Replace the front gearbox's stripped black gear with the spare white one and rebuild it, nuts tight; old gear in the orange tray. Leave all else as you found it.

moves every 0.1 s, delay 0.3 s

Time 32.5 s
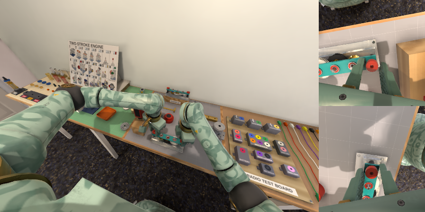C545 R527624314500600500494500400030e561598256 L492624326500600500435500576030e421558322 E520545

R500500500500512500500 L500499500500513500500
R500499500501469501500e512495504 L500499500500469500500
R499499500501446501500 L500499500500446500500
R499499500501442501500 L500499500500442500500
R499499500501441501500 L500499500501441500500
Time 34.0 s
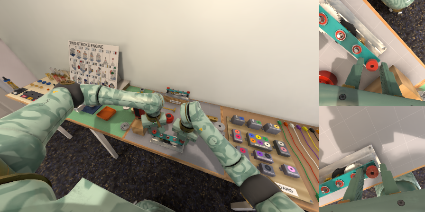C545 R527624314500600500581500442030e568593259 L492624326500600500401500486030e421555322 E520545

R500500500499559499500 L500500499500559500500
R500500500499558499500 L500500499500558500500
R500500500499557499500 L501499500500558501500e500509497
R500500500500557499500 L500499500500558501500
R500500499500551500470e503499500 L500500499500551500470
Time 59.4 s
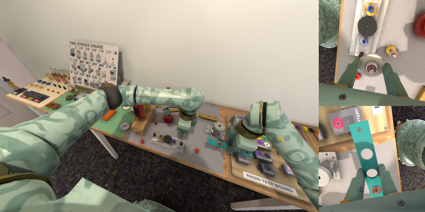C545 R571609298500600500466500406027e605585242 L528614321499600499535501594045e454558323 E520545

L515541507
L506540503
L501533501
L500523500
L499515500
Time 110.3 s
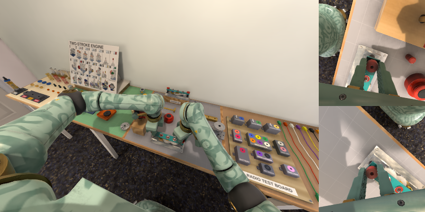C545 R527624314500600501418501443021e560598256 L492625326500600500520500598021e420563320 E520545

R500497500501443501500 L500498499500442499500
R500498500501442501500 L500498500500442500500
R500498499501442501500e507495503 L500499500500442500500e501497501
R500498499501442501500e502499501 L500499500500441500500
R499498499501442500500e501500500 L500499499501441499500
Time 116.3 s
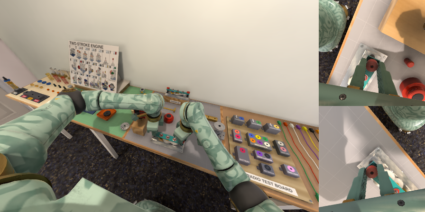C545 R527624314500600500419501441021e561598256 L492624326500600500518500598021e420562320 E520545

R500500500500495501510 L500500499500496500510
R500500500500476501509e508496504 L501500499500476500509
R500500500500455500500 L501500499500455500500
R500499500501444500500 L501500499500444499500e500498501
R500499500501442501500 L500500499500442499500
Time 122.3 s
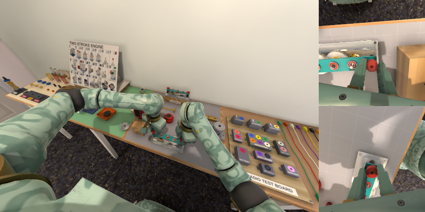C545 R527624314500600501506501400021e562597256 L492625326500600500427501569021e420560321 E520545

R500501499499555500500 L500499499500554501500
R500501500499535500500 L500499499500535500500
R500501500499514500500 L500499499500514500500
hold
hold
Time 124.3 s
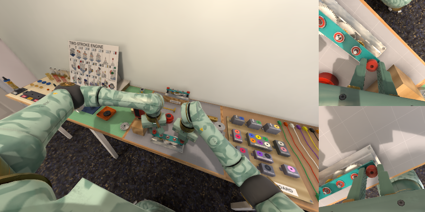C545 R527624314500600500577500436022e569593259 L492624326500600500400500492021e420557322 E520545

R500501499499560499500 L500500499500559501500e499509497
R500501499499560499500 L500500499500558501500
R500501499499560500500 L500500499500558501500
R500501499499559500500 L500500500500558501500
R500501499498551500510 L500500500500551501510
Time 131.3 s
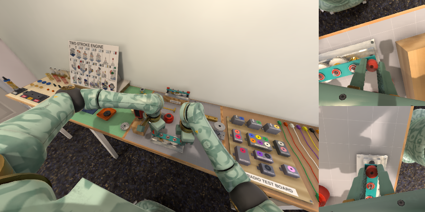C545 R527624314500600501485501401021e561598256 L492625326501600500443501582021e420560321 E520545

R500500499499513500509e508495504 L500500500500512500509
R500500500500469500500 L500500499500469500500
R500499500500446501500 L500500499501447500500
R500499500500442501500e516491508 L500499499501442500500
R499499500501442501500 L500499500500441500500
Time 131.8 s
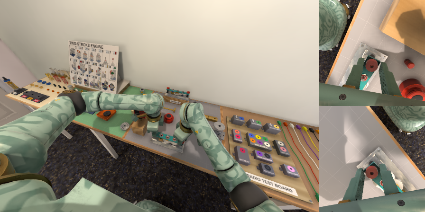C545 R527624314501600501430501429030e562598256 L492625326500600499501501600030e420563320 E520545

R500499500501442501500 L500499500500442500500
R500499499501442501500e505497502 L500499500500442499500
R500499499501443501500e501500500 L500499499500442499500
R500499499501443501500e499501499 L500500499500442500500
R501499500501449500470e499500500 L500499499500449500470
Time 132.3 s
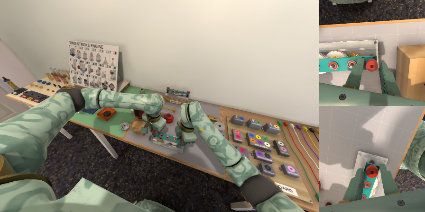C545 R527624314500600500527500404030e569593259 L492625326500600500415500552030e420560321 E520545

R501500500500488500500 L500499499500488500500
R499500499500531500500 L500500500500531500500
R500500499499553499500 L500500500500553500500
R500501499499558499500 L500500500500557500500
R500501499499560500500 L500500500500559500500
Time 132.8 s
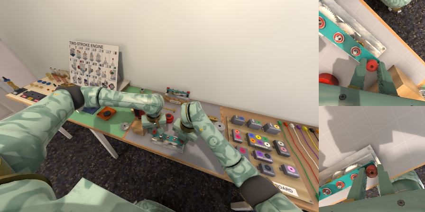C545 R527624314500600500577500436021e569594259 L492625326500600500400500494021e421557322 E520545

R500501499499559500500e489505495 L500500500500558500500
R500501499499559500500e496502499 L500500500500558501500
R500501499498558499500 L500500500500558501500
R500501499498558499500 L500500500500558501500
R500501499498552500510e501499501 L500500500500551500510
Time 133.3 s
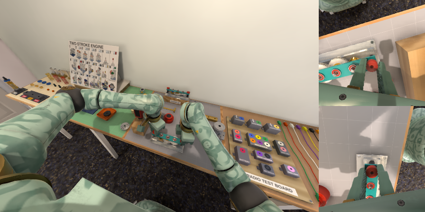C545 R527624314500600501484501401021e561598256 L492625326500600500443500582021e420560321 E520545

R500501499499512500509 L500500500500512500509
R500500500500469500500e512494505 L500500500500469500500
R500499500501446501500 L500499499500446500500
R500499500501442501500 L500499499500442500500e501497501
R499499500501442501500 L500499499500442500500
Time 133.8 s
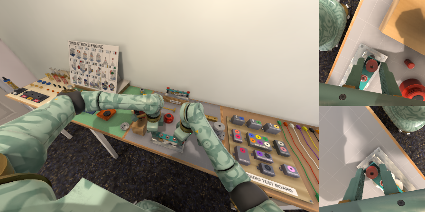C545 R527624314500600500430500429030e562598256 L492625326500600500502500600030e420562320 E520545

R500499500501442500500 L500499499500441500500
R500499499501442501500e507496503 L500499500500442500500
R501499499501442501500e503499501 L501500499500442500500
R500499500501443501500e499501500 L501500499501442499500
R500499500501450500470e498500500 L500499500501450499469
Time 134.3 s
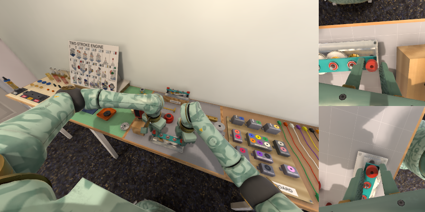C545 R527625314501600500526500403030e569594259 L492625326500600500414500552030e420560321 E520545

R500500499500488500500 L499499500500488500500
R500500499499531500500 L500499499499531500500
R500500499499554499500 L500500499500553500500
R500501499499559499500 L500500499500558500500
R500501499499559499500 L500500499500558501500
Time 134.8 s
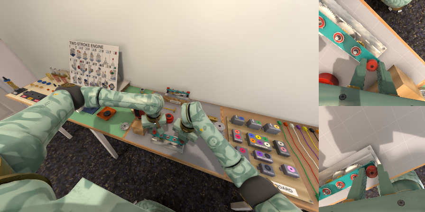C545 R527624314500600500577500437022e569594259 L492625326500600500400500493021e421557322 E520545

R500501499499559499500e490505496 L500500499500559501500
R499501499499559500500 L500500499500558501500
R499501499498559500500 L500500500500558501500
R499501499498559500500 L500500500500558501500
R499501499498555500500 L500500500500555501500
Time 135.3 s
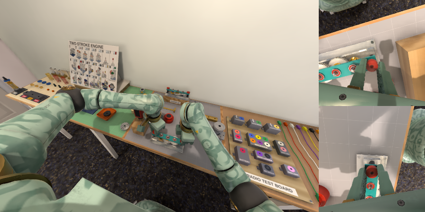C545 R527624314500600501485501401022e561598256 L492625326500600500443501582021e420560321 E520545

R500501499499536500500 L500500500500536500500
R500501500499515500500
hold
L500500500500500500500
R500501500499496501510e504499501 L500500500500496500510e500503499
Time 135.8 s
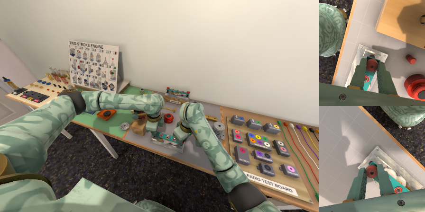C545 R527624314500600501417501445022e560598256 L492625326500600500523500597021e420562320 E520545

R500501500500477501509 L500500499500477500509e500500500
R500501500500455501500 L500500499500455500500
R499499500501444501500 L500499500501444500500
R500498499501442501500 L500499500501442500500
R500498499501441501500e517490508 L500499499500441500500
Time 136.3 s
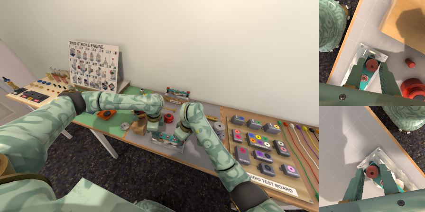C545 R527625314500600500430500429031e562598256 L492625326500600499502501600030e420563320 E520545

R500499500501442500500 L500499499500441499500
R500500500501443500500e506496503 L500499500500442499500
R500500500501443501500e499500499 L500499500500442499500
R500499499501442501500e498502498 L500499499500442500500
R500499499501450501469e499501499 L500500499500450500470
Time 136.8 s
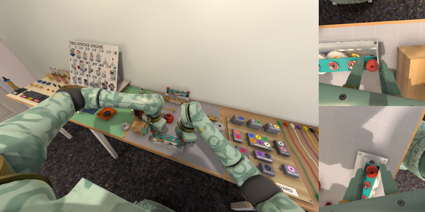C545 R527624314501600500526500403031e569593259 L492625326500600500415500552030e420559321 E520545

R500500499500487500500 L500500499500488500500
R500500500499530499500 L500499500500530500500
R500500499499554499500 L500500500500554500500
R500501499499559499500 L500500500500558500500e499509497
R500501499499559500500 L500500500500558500500
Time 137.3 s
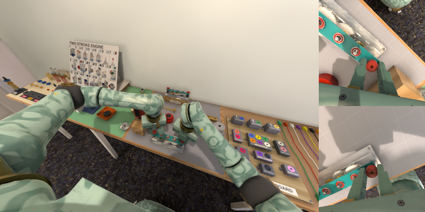C545 R527624314500600500577500436021e569594259 L492625326500600500400500493021e421557322 E520545

R500501499499559500500e489506495 L500500500500558500500
R500501499499560499500 L500500500500558500500
R500501499498559499500 L501500500500558501500
R500501499498560500500 L501500500500558501500
R500501499499552500510e503499501 L501500500500551500510
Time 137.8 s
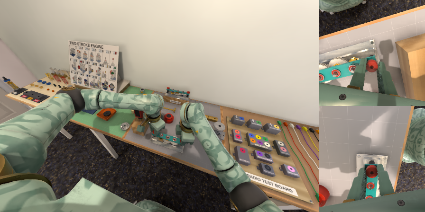C545 R527624314500600501485501401021e562598256 L492625326500600500443500582021e420560321 E520545

R500501499500514500509 L501500500500512500509
R500500500500471500500 L501500500500469500500
R500499500500448501500e515492507 L500499499500447500500
R501499500501443501500 L499499499500442500500
R500499500501442501500 L500499499500442500500
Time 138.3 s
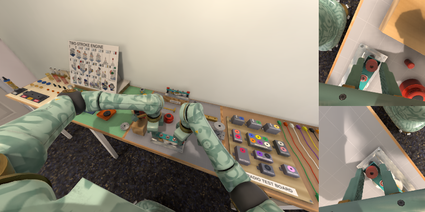C545 R527625314500600500431501428030e562598256 L492625326500600500501500600030e420562320 E520545

R500498500501442501500 L500499499501441500500
R500499499501442501500e506495503 L500500499501441499500
R500499499501443501500e501499500 L500500500500442499500e499498500
R499499500501441501500e498501499 L500499500500442499500
R500500500501450500470e498501500 L500499499500450500469
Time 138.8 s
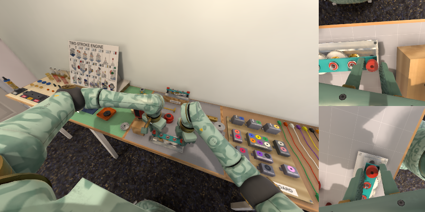C545 R527624314500600500526500403030e569593259 L492625326500600500415500552030e421559321 E520545

R500500499500488500500 L500499499500488500500
R500500499500530500500 L500500499500530500500
R500500499499554499500 L500500499500554500500
R500501499499560499500 L500500499500558500500
R501501499499561499500 L500500499500559501500
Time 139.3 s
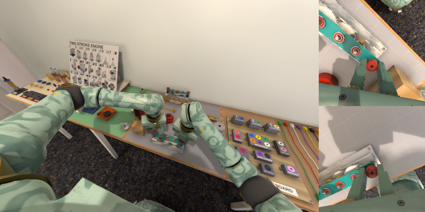C545 R527624314500600500578500437022e569594259 L492625326500600500400500493021e420557322 E520545

R500501499499560500500e489506495 L500500500500560501500
R500501499499561499500 L500500500500561501500
R500501499499561499500 L500500500500560500500
R500501499499561499500 L500500500500560500500
R500501499499553500510e503499501 L500500500500552501510
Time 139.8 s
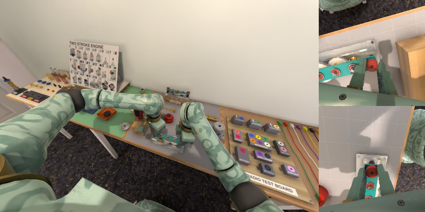C545 R527624314500600500486500401022e561598256 L492625326500600500442500582022e420560321 E520545

R500500499500514500508 L500500500500514501508
R500500500500471500500 L500500499500470500500
R500499500501447501500 L500499499500447499500e499497501
R500499500501443501500 L499499500500442500500
R500498500501442501500e517489508 L500499500500442500500
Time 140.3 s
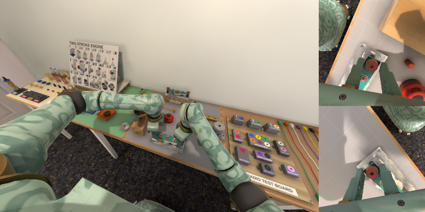C545 R527625314500600500431500428030e562598256 L492625326500600500501500600030e420562320 E520545

R500499500501449500470 L501499499501449500470
R500499499500488500500e499500500 L500499499500488500500
R500500499499531500500 L500500499500530500500
R499500499499555500500 L500500500500554500500
R500500499499561499500 L500500499500559500500
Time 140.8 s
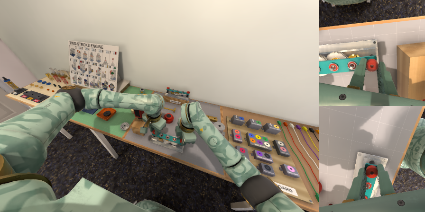C545 R527625314501600500516500401022e569593259 L492625326500600500421500561022e420560321 E520545

R500501499499560499500e486507494 L500500499499559500500
R500501499499557499500 L500500500500557501500
R500501499500537500500 L500500500500537501500
R500501499500515500500 L500500500500515500500
hold
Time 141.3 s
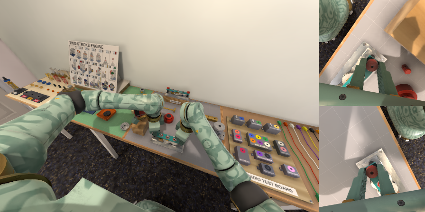C545 R527624314500600500430500429022e562597256 L492625326500600499501501600022e420562320 E520545

hold
R500501500499501500514 L499500500500501500514
hold
hold
hold
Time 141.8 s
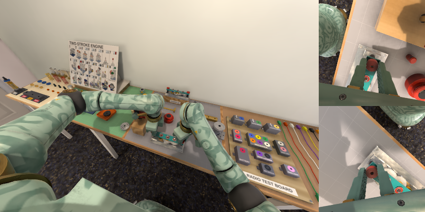C545 R527624314500600500417500445022e560598256 L492625326500600499522501597022e420562320 E520545

R500497499 L501498499
R499490500 L501490499
R499481500501500500534 L500481499501500500534
R500471495 L498472495
R501464488 L496466490
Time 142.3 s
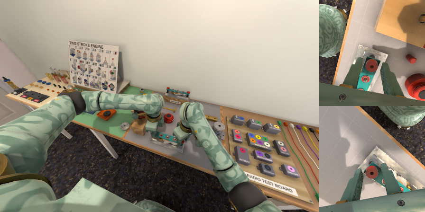C545 R527624314500600500416500446036e561598256 L492624326500600499523501597035e420562320 E520545

R502465481 L494467484
R502470476 L493472480e493485501
R502480478 L493480482
R501488485 L495487487
R500495492 L497494492
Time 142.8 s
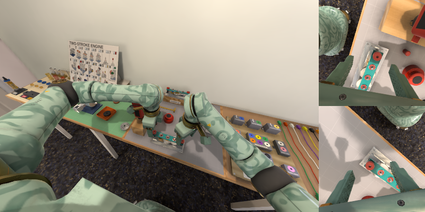C545 R527609308501600501416501446070e576586264 L490610321500600501523499597069e418554322 E520545

R500498497500500501500 L499498497499500500500
hold
hold
hold
hold
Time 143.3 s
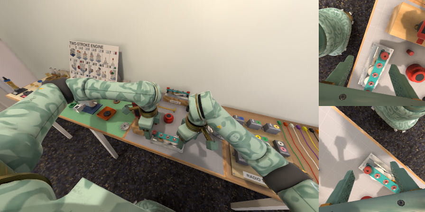C545 R528605303500600501416500446070e582581265 L488605317500600500523500597069e416551322 E520545

hold
hold
hold
hold
hold
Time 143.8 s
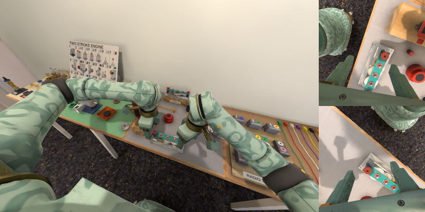C545 R528605303500600501416500446070e582582265 L488605317500600500523500597069e416551322 E520545

hold
hold
hold
hold
hold
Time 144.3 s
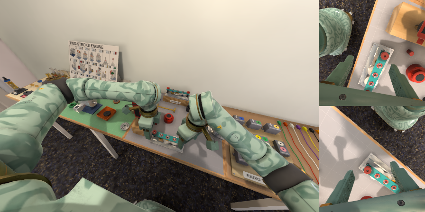C545 R528605303500600501416500446070e582582265 L488605317500600500523500597069e416551322 E520545

done
